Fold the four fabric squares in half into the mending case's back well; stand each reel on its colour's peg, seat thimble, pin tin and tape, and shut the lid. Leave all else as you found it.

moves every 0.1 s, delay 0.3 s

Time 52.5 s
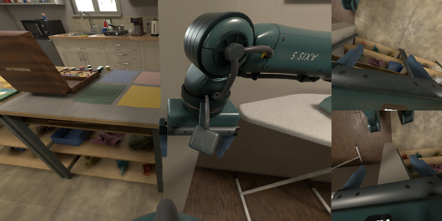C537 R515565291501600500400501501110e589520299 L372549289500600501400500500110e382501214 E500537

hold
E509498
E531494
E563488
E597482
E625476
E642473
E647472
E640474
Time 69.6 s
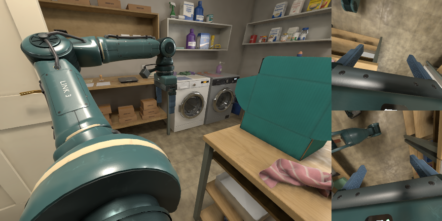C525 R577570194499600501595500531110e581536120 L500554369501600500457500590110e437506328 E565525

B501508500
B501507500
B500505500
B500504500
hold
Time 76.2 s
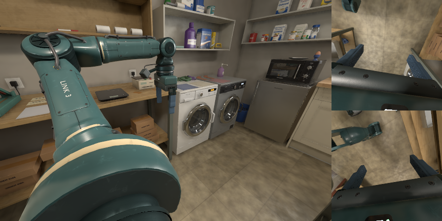C525 R577570194499600501595500531110e579536121 L500554369501600500457500590110e438506331 E565525

B502535453
B502537451
B502538450
B502539449
B502539448
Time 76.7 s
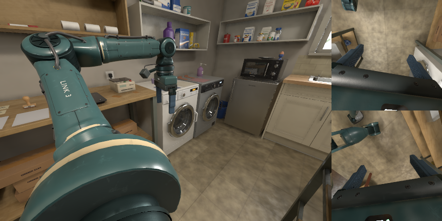C525 R577570194499600501595500531110e578536121 L500554369501600500457500590110e438506331 E565525

B502540446
B502541446
B502541446
B502540447
B502540447
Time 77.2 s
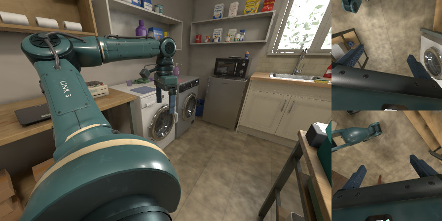C525 R577570194499600501595500531110e581536121 L500554369501600500457500590110e437506329 E565525

B502540448
B502539449
B502537450
B501536452
B501534455
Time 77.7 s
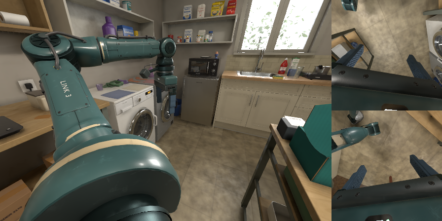C525 R577570194499600501595500531110e581536121 L500554369501600500457500590110e437506329 E565525

B501533457
B502531459
B501529461
B501527464
B501525468
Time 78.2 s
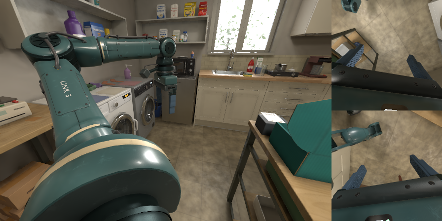C525 R577570194499600501595500531110e578536121 L500554369501600500457500590110e438506331 E565525

B501522471
B500519475
B500516478
B500513482
B500511486
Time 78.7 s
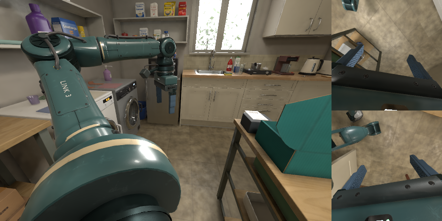C525 R577570194499600501595500531110e581536121 L500554369501600500457500590110e437506328 E565525

B500508490
B500505494
hold
B500502498
B500505496
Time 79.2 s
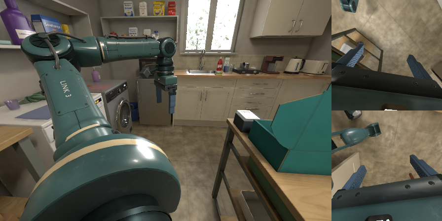C525 R577570194499600501595500531110e581536121 L500554369501600500457500590110e437506328 E565525

B499510492
B498514489
B498517487
B498520484
B498524481
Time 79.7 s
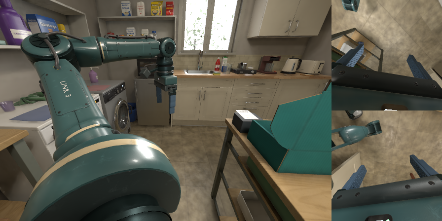C525 R577570194499600501595500531110e581536121 L500554369501600500457500590110e437506329 E565525

B498527479
B498529477
B497531475
B497534473
B497536472
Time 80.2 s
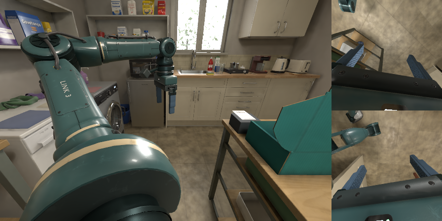C525 R577570194499600501595500531110e581536121 L500554369501600500457500590110e437506329 E565525

B497538471
B497539470
B497539469
B497539468
B497540468
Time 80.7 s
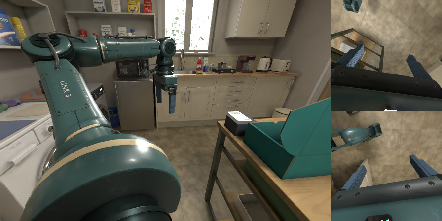C525 R577570194499600501595500531110e581536121 L500554369501600500457500590110e437506328 E565525

B497540469
B497539469
B497538470
B497536471
B497535473
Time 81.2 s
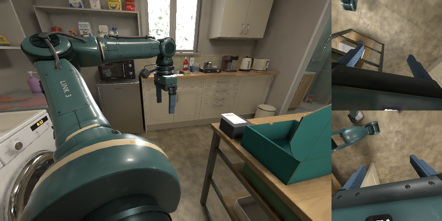C525 R577570194499600501595500531110e581536121 L500554369501600500457500590110e437506328 E565525

B497532475
B497530476
B498527478
B498525481
B498522483
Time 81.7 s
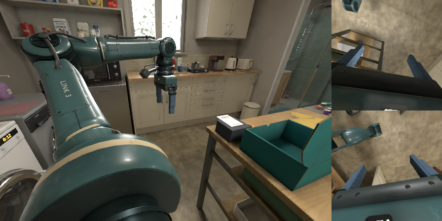C525 R577570194499600501595500531110e581536121 L500554369501600500457500590110e437506328 E565525

B498518486
B499514488
B499511491
B499507494
hold
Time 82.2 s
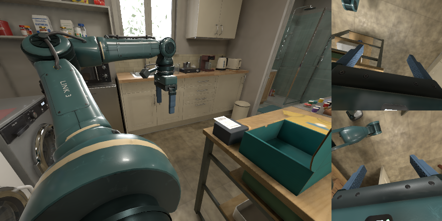C525 R577570194499600501595500531110e581536121 L500554369501600500457500590110e437506328 E565525

B500501500
B500503500
B500507500
B500510500
B500512500
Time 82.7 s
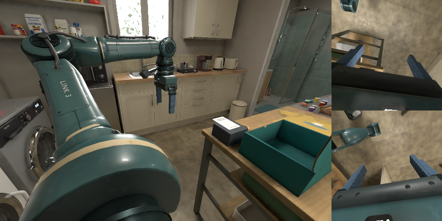C525 R577570194499600501595500531110e581536121 L500554369501600500457500590110e437506329 E565525

B499515500
B499518500
B499521499
B500523499
B499525499
